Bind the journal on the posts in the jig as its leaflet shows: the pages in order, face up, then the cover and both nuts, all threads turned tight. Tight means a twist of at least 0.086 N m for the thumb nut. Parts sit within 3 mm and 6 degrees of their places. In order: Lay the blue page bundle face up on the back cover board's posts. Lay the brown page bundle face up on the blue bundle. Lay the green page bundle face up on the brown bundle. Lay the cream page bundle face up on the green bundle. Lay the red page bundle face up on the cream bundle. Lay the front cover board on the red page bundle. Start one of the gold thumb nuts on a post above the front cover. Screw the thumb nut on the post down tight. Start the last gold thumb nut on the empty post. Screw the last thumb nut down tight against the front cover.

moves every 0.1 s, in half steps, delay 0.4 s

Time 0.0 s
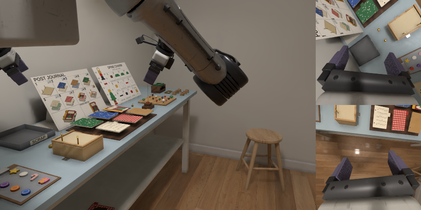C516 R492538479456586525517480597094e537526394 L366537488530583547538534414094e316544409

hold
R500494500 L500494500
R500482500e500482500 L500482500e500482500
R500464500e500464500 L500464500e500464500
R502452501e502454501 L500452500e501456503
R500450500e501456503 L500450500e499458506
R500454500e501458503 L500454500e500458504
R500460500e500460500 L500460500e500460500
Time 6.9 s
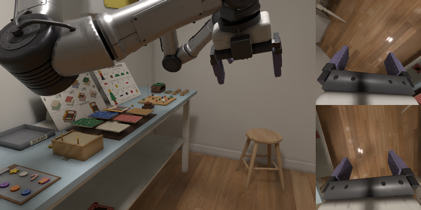C516 R543520369536586536588480458094e447508351 L586520489537583459407534487094e525527557

B488526430
B485527427
B483528424
B480529421
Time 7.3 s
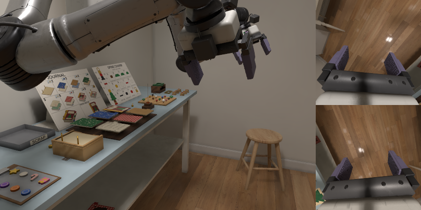C516 R530520366542586530581480445094e434508360 L591520477530583453406535501094e539527555

B477529418
B475528417
B473527416
B471525416
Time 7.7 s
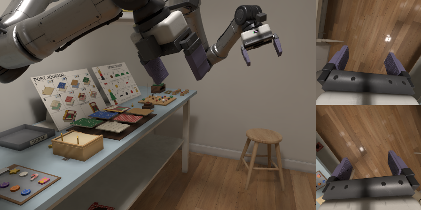C516 R508520366547586520567480428094e414508382 L592520461519583448409534522094e559527548

B469523416
B468522416
B467520416
B467516418
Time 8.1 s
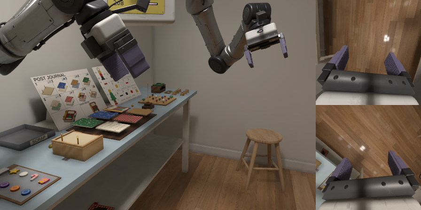C516 R479520377551586506544480412094e391508424 L587520444503583445419534547094e581527536

B467513419
B468511422
B469509425
B471506428
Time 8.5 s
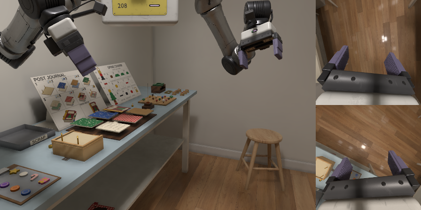C516 R456520394551586494523480405094e382509453 L576520435491583445431534564094e590527527

B473504432
B475503436
B477501440
B479500445
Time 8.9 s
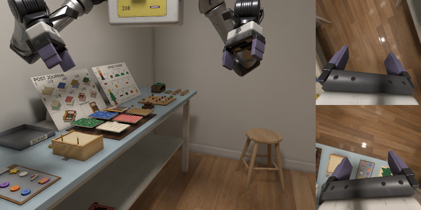C516 R433520417548586482499480402094e374508493 L559520429478583449448534578094e594527516

B482499449
B484498455
B487499461
B489499466
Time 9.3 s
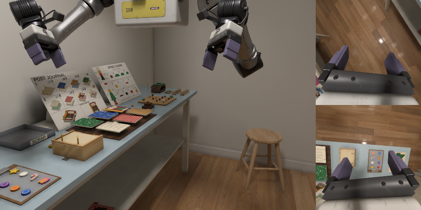C516 R415520441544586473480480404094e373509527 L541520428469583454465534587094e593527505

B491498472
B493498479
B495499485
B497500491
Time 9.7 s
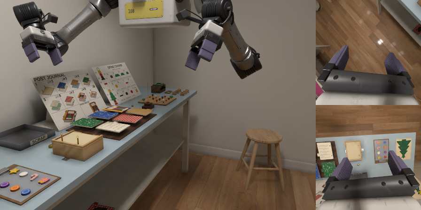C516 R403520462539586467466480408094e375509555 L526520429462583460479534591094e588527497

hold
hold
R507506520500498500460
R515514541501494503460
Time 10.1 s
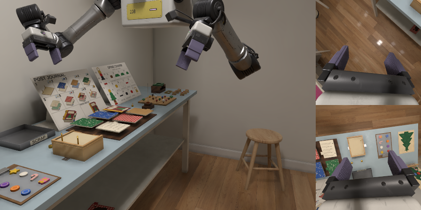C516 R399520470537586465460480410094e376508563 L519520430460583462484534593094e587527495

R522528561503484506460
R524538570506472510500
R526548578507466511460
R527550581507466511460
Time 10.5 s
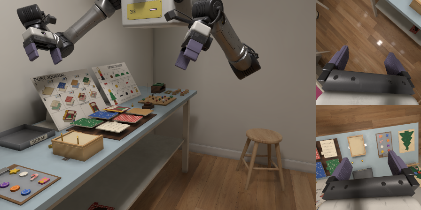C516 R400521473537586465461480410094e376509567 L519520430459583462484534593094e586527495

R528554583508466510465
R529554582508466510500e504506553
R529556582508466507500
R528556583508464507500
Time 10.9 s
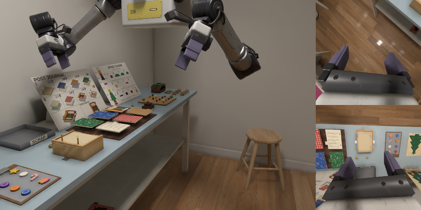C516 R405530489536590476482482403067e375510579 L519520430459583462484534593094e587527495

R527556585509464505500 L500500500
R528556583509466505500
R527556581510466503500
R528556583508464502500
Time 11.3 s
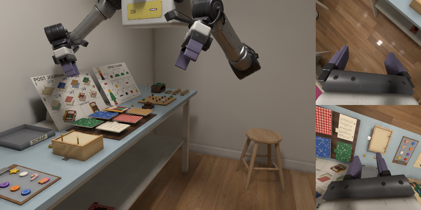C516 R412542507535593490509486401036e375510591 L519520430459583462484534593094e587527495

R526556582509464501500
R527556581509464501500
R528556579510466499500
R526554578511466497500
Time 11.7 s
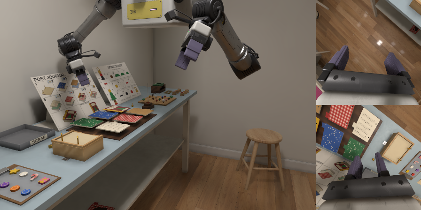C516 R418554525532595505535493407036e376509601 L519520430459583462484534593094e587527495

R525554580509466496500
R525554577509466496500
R524552574510466494500
R524550570510466494500e519512516
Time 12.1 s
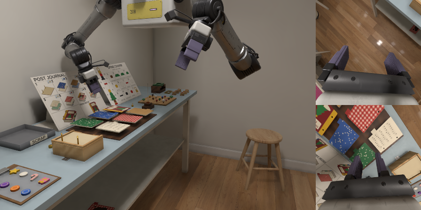C516 R424567543529594520559499419036e378509607 L519520430459583462484534593094e587527495

R521548568511466493500
R521546563511468493500
R516538549510472492500
R513528538508476493500
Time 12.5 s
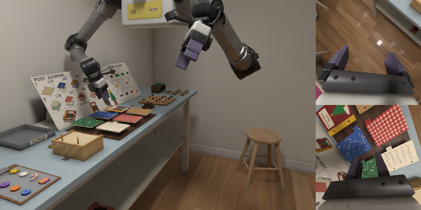C516 R430579559525591534578502437036e381511612 L519520430459583462484534593094e587526495

R508520526505484496500
R504514516504492498500
R502508508
hold
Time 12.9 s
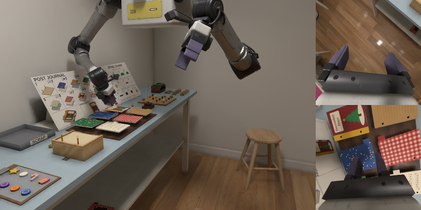C516 R434588571521586546590501457036e384513612 L519520430460583462484534593094e587526495

hold
hold
hold
hold
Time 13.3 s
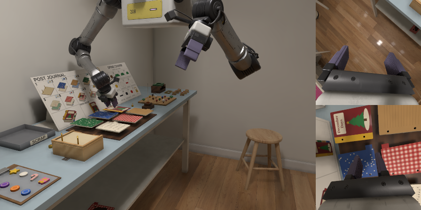C516 R435590575520585549593500462036e385514612 L519520430460583462484534593094e587526495

hold
R506512513
R512526528
R518534541500498500500
R519536543
R516536537
R510534527
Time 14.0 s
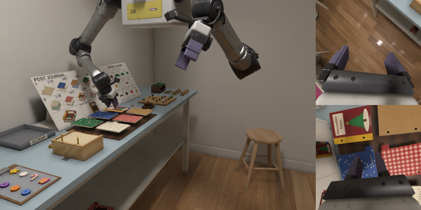C516 R436593577520585549593500462036e386514613 L519520430459583462484534593094e587526495

R505528515
R501520505
R501512503
hold
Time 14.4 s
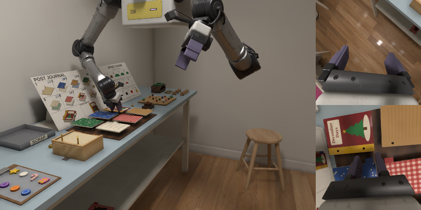C516 R440601585520585549593500463036e389516616 L519520430459583462484534593094e587526495

hold
R498498499500500500464
hold
R500500500
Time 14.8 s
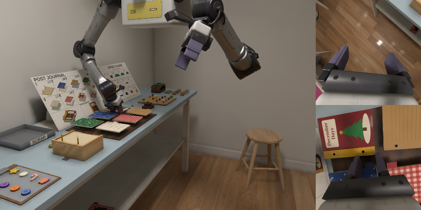C516 R440604586520585549593500463036e390517615 L519520430460583462484534593094e587526495

hold
hold
hold
hold
hold
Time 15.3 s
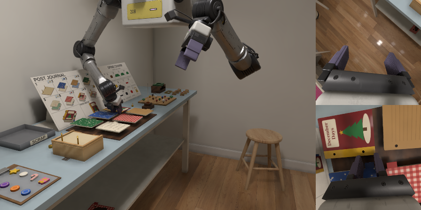C516 R440604586520585549593500463024e390517615 L519520430459583462484534593094e587526495

R500482484
R499466462
R498460432
R500464409
R499470398500502500500e505526443
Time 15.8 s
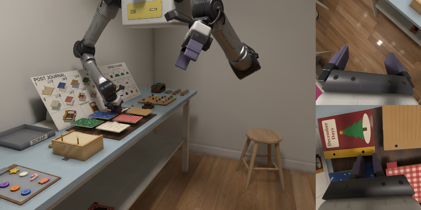C516 R440603586520585550593500463023e390517615 L519520430459583462484534593094e587526495

R497474394e510526436
R499478395500502500500e510524427
R500480393e510522423
R498482392e514520420
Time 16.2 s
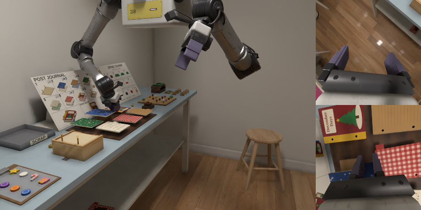C516 R440595570520585549593500463023e388518608 L519520430460583462484534593094e587526495

R498484392500502500500
R499486391
R499488391499502502500
R498488392
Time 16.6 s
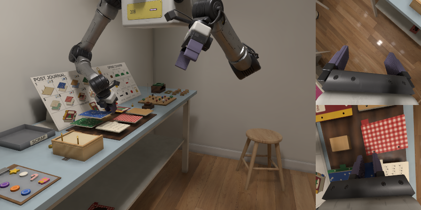C516 R439590544521585549592500461023e391525589 L519520430460583462484534593094e587527495

R498490392
R498492392498502499500
R499492395e536492414
R499496407499502502500
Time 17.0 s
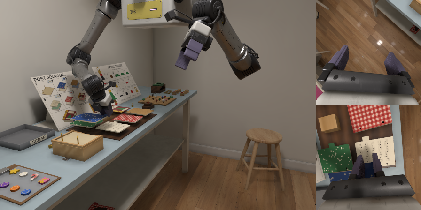C516 R439587520521585549592500460023e395526569 L519520430460583462484535593094e587527495

R500500424499502502500
R499502446
R499504467
R499504486
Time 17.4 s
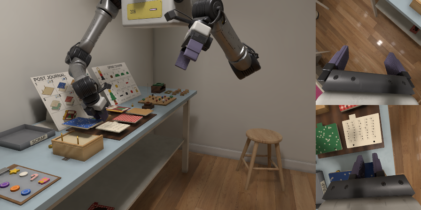C516 R438586498522584549591500459023e402524549 L519520430460583462484535593094e587526495

R500502496
hold
hold
hold
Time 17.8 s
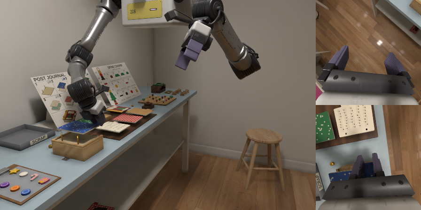C516 R438586489522585548591500458023e405522542 L519520430460583462484534593094e587526495

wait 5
R497500501
hold
hold
R501500498
R499500497
R497502489
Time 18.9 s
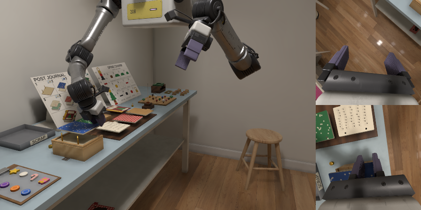C516 R438586489522585548591500458023e405522542 L519520430459583462484534593094e587526495

R494504483
R496502486
R499500495
hold
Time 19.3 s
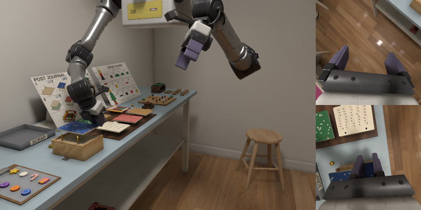C516 R437587489522585548591500458023e406522541 L519520430459583462484534593094e587526495

hold
hold
R498504499
R498510499
